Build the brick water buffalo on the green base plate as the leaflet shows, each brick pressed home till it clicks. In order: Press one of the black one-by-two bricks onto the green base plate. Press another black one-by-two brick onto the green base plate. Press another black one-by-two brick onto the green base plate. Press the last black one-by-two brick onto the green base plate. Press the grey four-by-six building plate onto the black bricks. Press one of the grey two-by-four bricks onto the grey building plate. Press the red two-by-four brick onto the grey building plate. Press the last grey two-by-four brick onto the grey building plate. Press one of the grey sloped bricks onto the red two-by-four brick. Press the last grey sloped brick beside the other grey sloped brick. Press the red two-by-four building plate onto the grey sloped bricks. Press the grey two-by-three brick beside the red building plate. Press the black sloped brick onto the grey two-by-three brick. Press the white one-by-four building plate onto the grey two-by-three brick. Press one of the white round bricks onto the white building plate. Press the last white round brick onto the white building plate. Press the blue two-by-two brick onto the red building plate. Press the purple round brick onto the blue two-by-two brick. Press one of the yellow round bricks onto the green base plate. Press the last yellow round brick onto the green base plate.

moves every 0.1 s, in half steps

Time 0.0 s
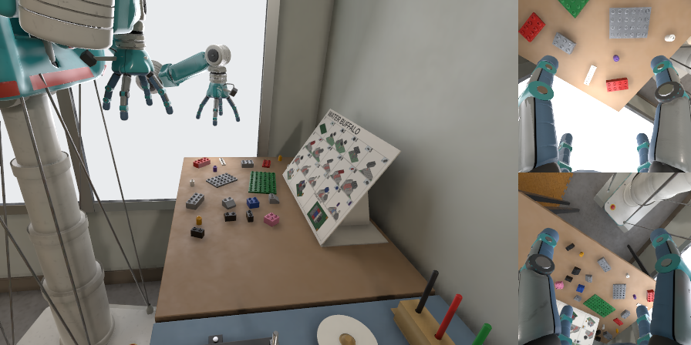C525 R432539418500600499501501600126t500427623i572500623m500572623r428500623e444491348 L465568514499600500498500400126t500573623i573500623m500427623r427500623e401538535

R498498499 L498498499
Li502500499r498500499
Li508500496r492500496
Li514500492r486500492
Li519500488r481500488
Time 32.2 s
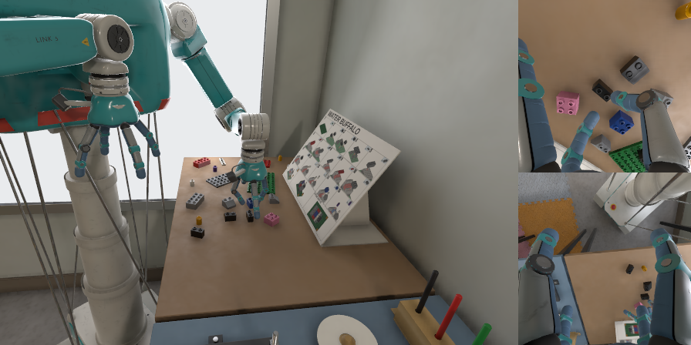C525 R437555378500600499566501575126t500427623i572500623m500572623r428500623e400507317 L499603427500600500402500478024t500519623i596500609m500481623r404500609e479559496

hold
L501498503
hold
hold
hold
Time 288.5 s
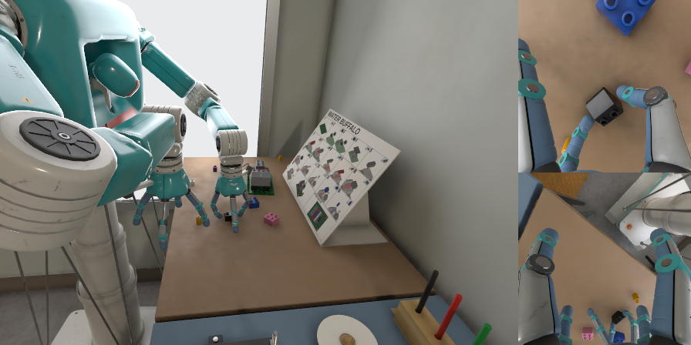C525 R459590379500600500495500600126t500427623i572500623m500572623r428500623e454529308 L486614427500600499597500524041t500527623i595500610m500473623r406500610e455548492

Lt500495500m500506500
Lt500495500m500506500
Lt500495500m500506500
Lt500495500m500506500
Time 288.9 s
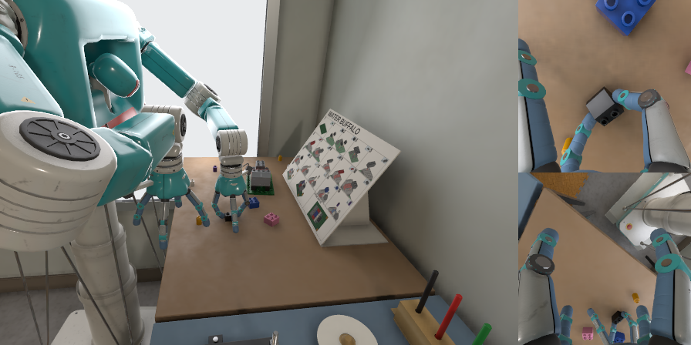C525 R459590379500600500495500600126t500427623i572500623m500572623r428500623e454529308 L486614427500600499597500524030t500522623i595500610m500478624r406500610e455548492

Lt500499500m500503499
Lt500487494i499500500m500519490r499500499
Lt500476485i497500502m500534476r502500501
Lt500469477i495500504m500541465r504500503
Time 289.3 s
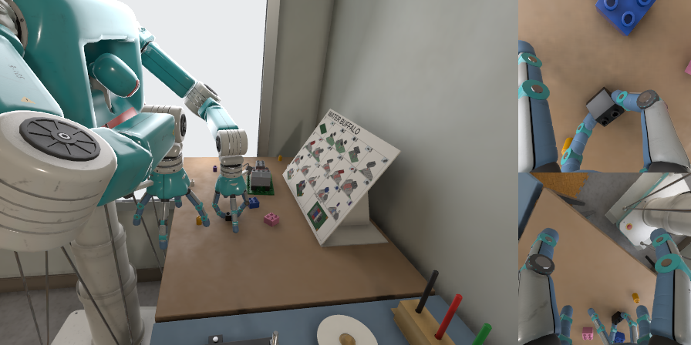C525 R459590379500600500495500600126t500427623i572500623m500572623r428500623e454529308 L486614427500600499597500524026t500520623i592500612m500481623r407500612e455548492

L498494499t500470479i496500503m500540467r505500504
L498476499i497500502r504500503
L502454505500502500500i498500501m500541466
L507442524500506500500i499500500r502500501
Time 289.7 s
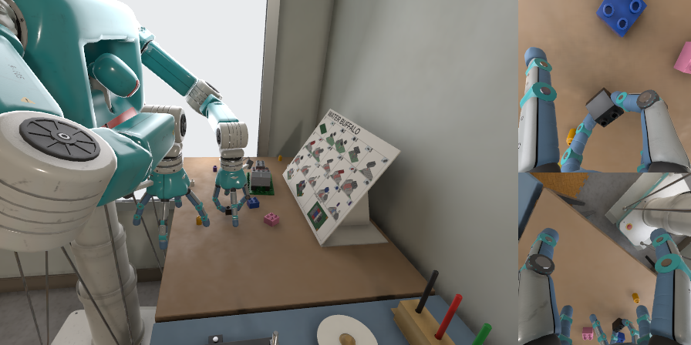C525 R459590379500600500495500600126t500427623i572500623m500572623r428500623e454529308 L486610427500600499597500523025t500519622i584500618m500481622r414500617e457546493

L514440549500512500500
L523444570500518500500
L527452584502520501500
L526456588502522501500
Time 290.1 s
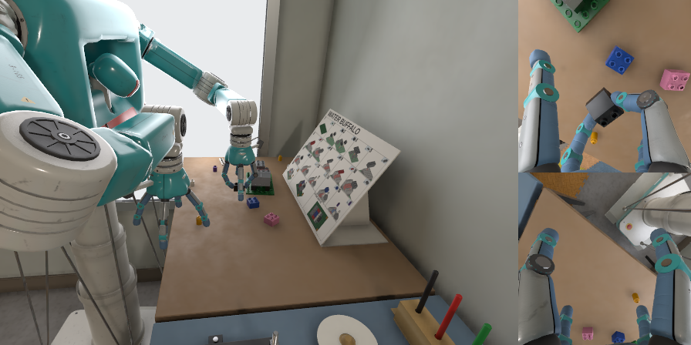C525 R459590379500600500495500600126t500427623i572500623m500572623r428500623e454529308 L491597444500600500600500510025t500519622i581500620m500481622r419500620e460540507

L527456586500524500500
L527458584500522500500
L525462578500520500500
L522472567500516500500
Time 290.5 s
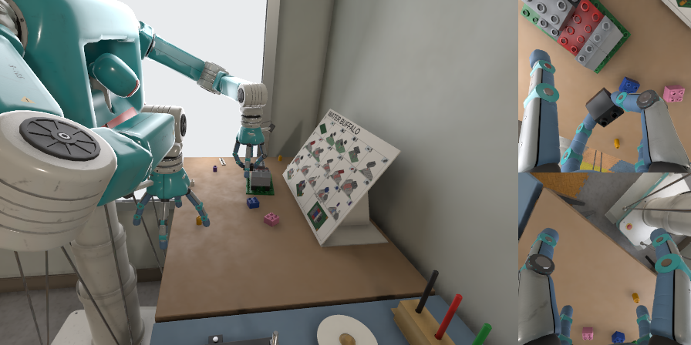C525 R459590379500600500495500600126t500427623i572500623m500572623r428500623e454529308 L498589461500600500600500494025t500519622i581500620m500481622r419500620e460534522

L517484555500510500500
L511502538500506500500
L506516522503504499500
L503514511503502499500
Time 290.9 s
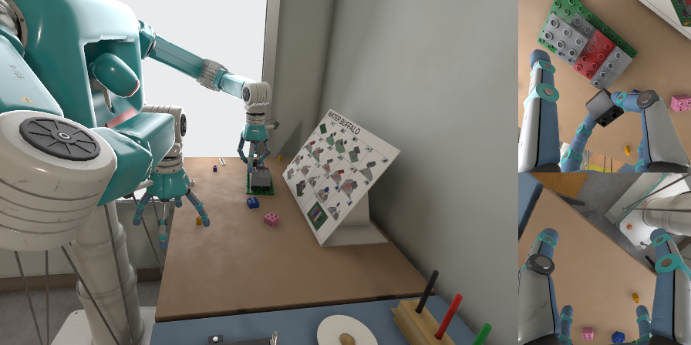C525 R459590379500600500495500600126t500427623i572500623m500572623r428500623e454529308 L500590468500600500599500489025t500519622i581500620m500481622r419500620e458532528

L501504503500502500500
hold
hold
Le495512497
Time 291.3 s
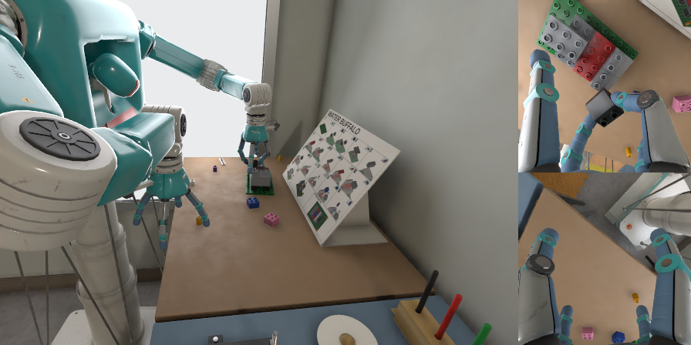C525 R459590379500600500495500600126t500427623i572500623m500572623r428500623e454529308 L500591469500600500599500488025t500519622i581500620m500481622r419500620e458532528

Le488528493
Le482542488
Le479546484
Le478546481
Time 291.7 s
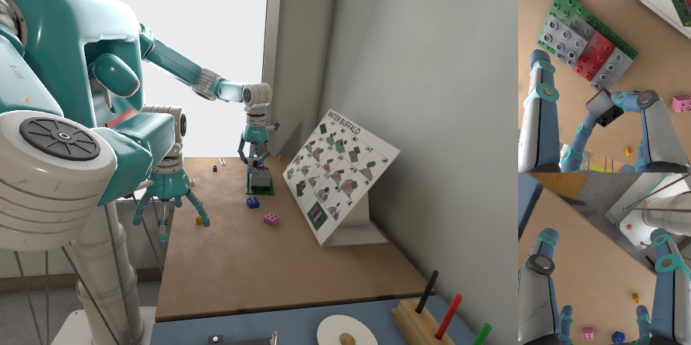C525 R459590379500600500495500600126t500427623i572500623m500572623r428500623e454529308 L500591469500600500599500488025t500519622i581500620m500481622r419500620e455540525

Le481540480
hold
hold
L499494502
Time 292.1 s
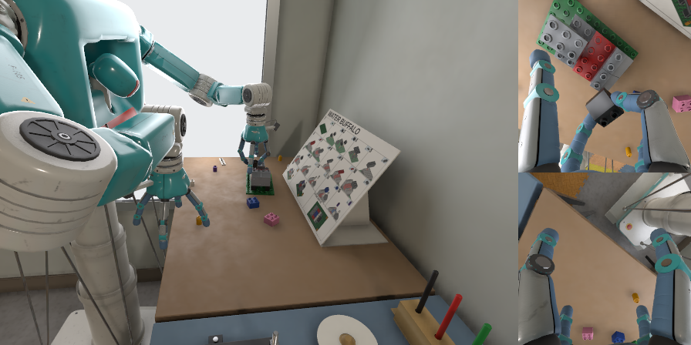C525 R459590379500600500495500600126t500427623i572500623m500572623r428500623e454529308 L500591469500600500599500488025t500519622i581500620m500481622r419500620e453545523

L501478507501498498500
L503464515501494498500
L510472540500492500500
L517488564500490500500
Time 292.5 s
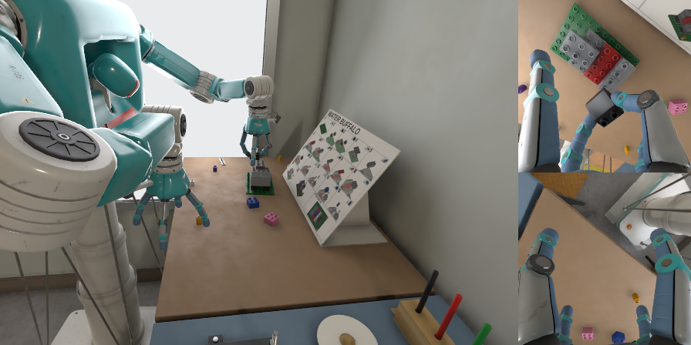C525 R459590379500600500495500600126t500427623i572500623m500572623r428500623e454529308 L501586473500600500600500492025t500519622i581500620m500481622r419500620e453543526

L521500578500488500500e481498538
L520504575500488500500
L515516559500490500500
L510526540500492500500
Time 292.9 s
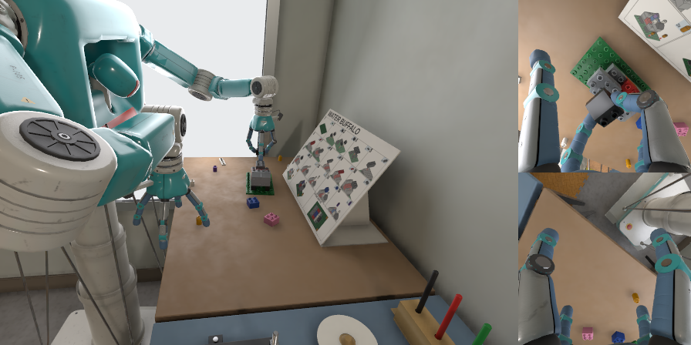C525 R459590379500600500495500600126t500427623i572500623m500572623r428500623e454529308 L506589490500600500600500501025t500519622i581500620m500481622r419500620e449542533

L504532521500494500500
L502530505
L498518499
hold
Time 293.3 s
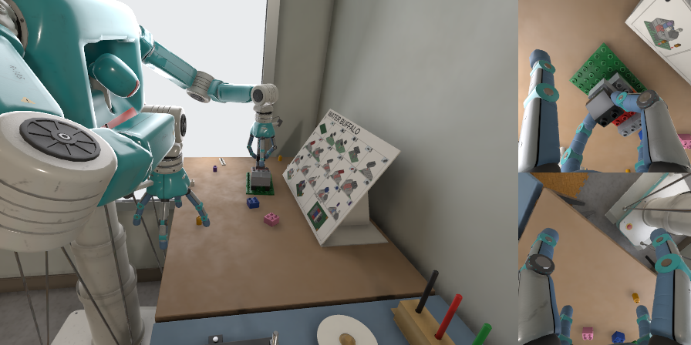C525 R459590379500600500495500600126t500427623i572500623m500572623r428500623e454529308 L507594491500600500600500503025t500519622i581500620m500481622r419500620e448544533

hold
hold
L500502500
L500506500497498501500
L498508499
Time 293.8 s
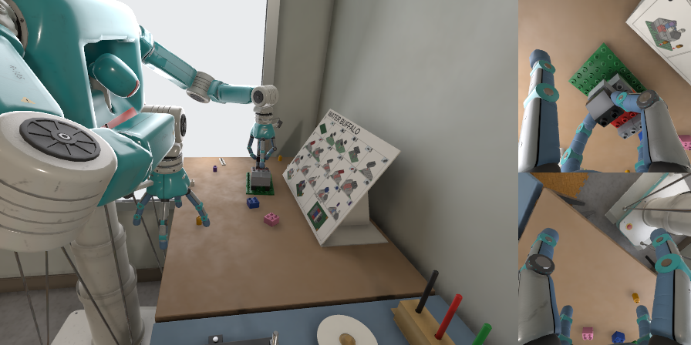C525 R459590379500600500495500600126t500427623i572500623m500572623r428500623e454529308 L507595491500600499600500504025t500519622i581500620m500481622r419500620e448544533

L498506499
L497502501
L497500501
hold
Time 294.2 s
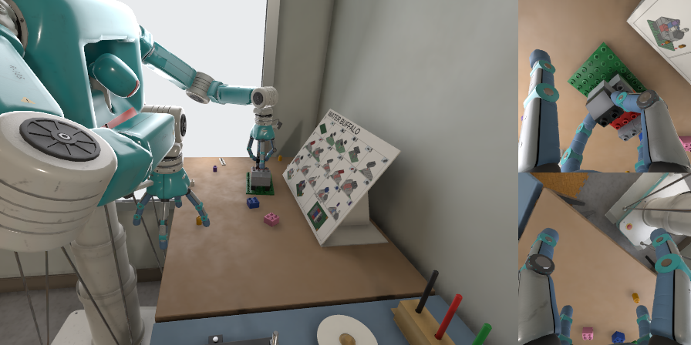C525 R459590379500600500495500600126t500427623i572500623m500572623r428500623e454529308 L506596491500600499600500504025t500519622i581500620m500481622r419500620e447545533

L499498497
L501500498
L502500501
L499502502
L497506501
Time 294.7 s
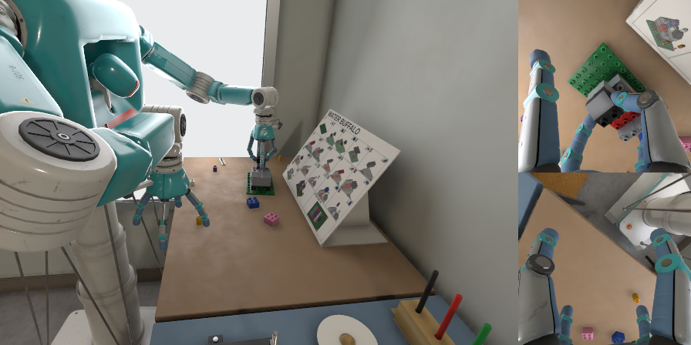C525 R459590379500600500495500600126t500427623i572500623m500572623r428500623e454529308 L507596491500600499600500504025t500519622i581500620m500481622r419500620e447545533

L497512501
L497518501
hold
hold
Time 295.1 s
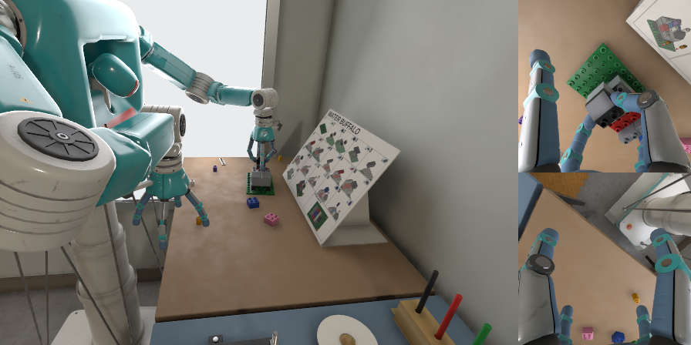C525 R459590379500600500495500600126t500427623i572500623m500572623r428500623e454529308 L507597491500600499600500504025t500518622i581500620m500481622r419500620e447545532

L497504501
L497498501
L497498501
hold
hold
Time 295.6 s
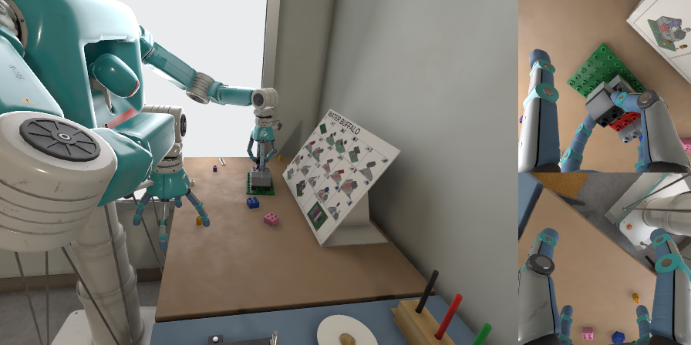C525 R459590379500600500495500600126t500427623i572500623m500572623r428500623e454529308 L507597491500600499600500504025t500519622i581500620m500481622r419500620e447545533

L497498501t500484492i502500499m500524487r498500499
Lt500499500i501500500m500501500r499500500
Lt500501500m500499500
Lt500502500m500498500
Lt500503499i499500500m500497499r501500500
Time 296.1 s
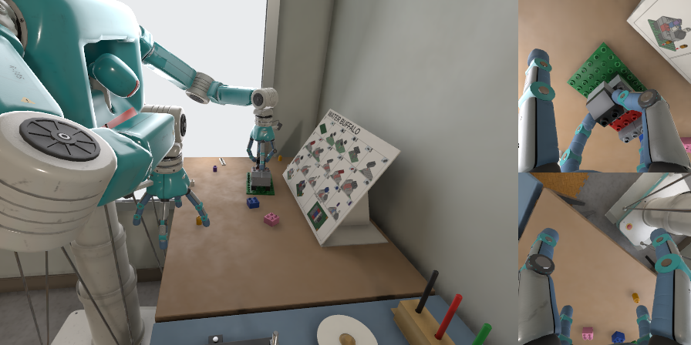C525 R459590379500600500495500600126t500427623i572500623m500572623r428500623e454529308 L507597491500600499600500504030t500521623i582500620m500478623r418500620e447545533

Lt500503500i501500500m500496500r499500500
Lt500503500
Li506500496r494500496
L498484499i510500493m500498500r490500493
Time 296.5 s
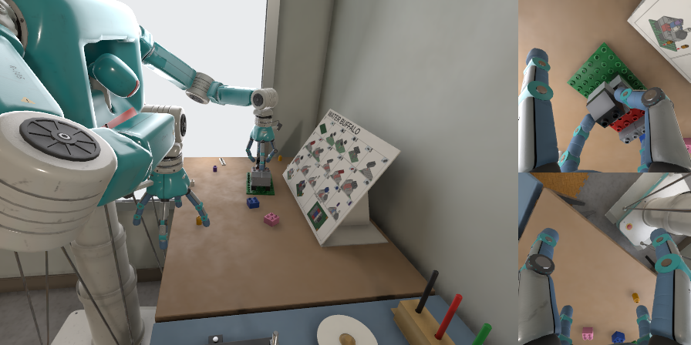C525 R459590379500600500495500600126t500427623i572500623m500572623r428500623e454529308 L507597491500600499600500504037t500525622i583500619m500475623r417500619e447545533

L498460499500496500500t500501500i511500492
L500450488500482500500r491500493
L500460468500460500500t500501501i506500495r494500495
L498476451500446500500
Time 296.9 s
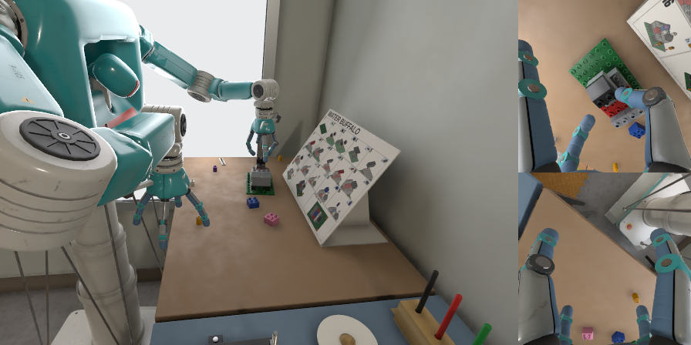C525 R459590379500600500495500600126t500427623i572500623m500572623r428500623e454529308 L506590488500600499598500519039t500526623i594500611m500474623r407500611e449543531

L499488444501440498500r497500498
L499502453503448499500
L497518469502460501500
L498520483500476500500r499500499
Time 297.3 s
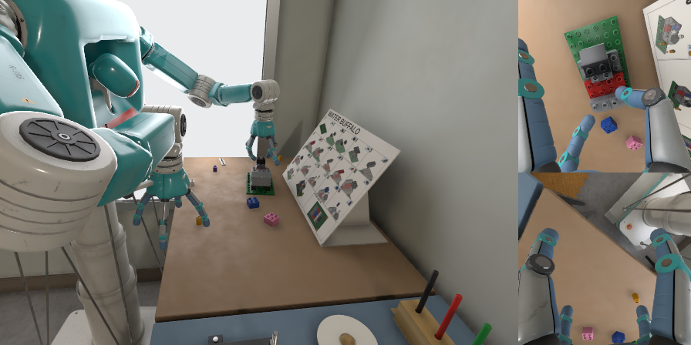C525 R459590379500600500495500600126t500427623i572500623m500572623r428500623e454529308 L506589479500600500586499552039t500526623i596500609m500474623r405500609e451547523

L498510495500490500500
hold
hold
hold
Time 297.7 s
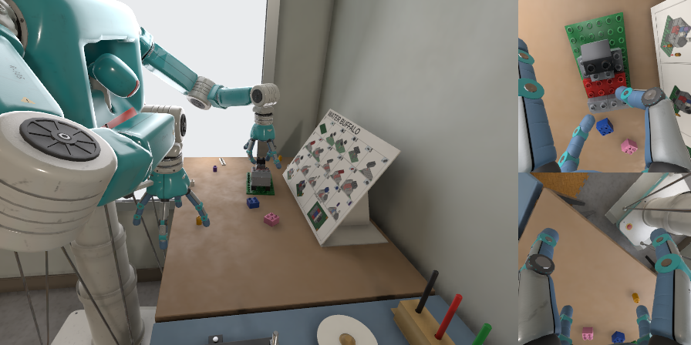C525 R459590379500600500495500600126t500427623i572500623m500572623r428500623e454529308 L506592477500600501581500558039t500526623i596500609m500474623r405500610e451548522

R498488499e497494501 L498488499e499490502
R498474499e496480500 L498474499e502468505
R497460501e496466500 L500458500e504448509
R499448502e497458501 L499448502e505440512
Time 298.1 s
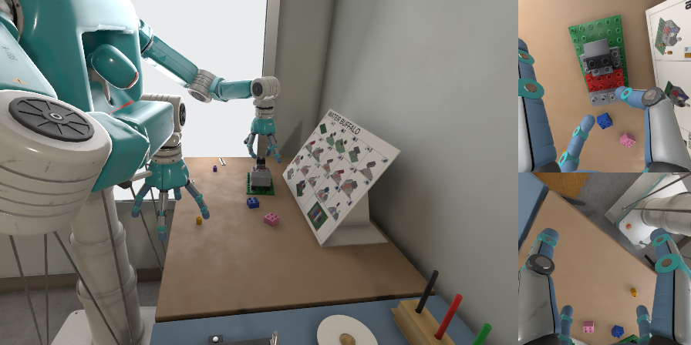C525 R459583379500600500495500600126t500427623i572500623m500572623r428500623e454525308 L507585477500600501581499558039t500526623i596500609m500474623r405500610e451541523

R500442500e500454500 L498442499e507438513
R498450499e498460499 L498448499e504446509
R498456499e497464501 L498456499e502452505
R497458501e497464501 L498458499e502452505
